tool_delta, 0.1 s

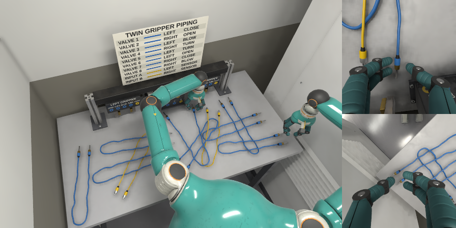R 565 920 556, 2 100 -1, -93 3 36, 15, tips 0 -17 146, 12 15 146, -12 15 146. L 152 1088 816, -3 100 0, -99 -3 -15, 25, tips 0 22 145, 12 -21 146, -12 -21 146. Base. Camera 1128, 2 82 58, 100 -2 0

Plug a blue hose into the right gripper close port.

R500500500500500500501t500500500i500500500m500500500 L500500501500500500496t500497500i500503500m500503500 B500500500
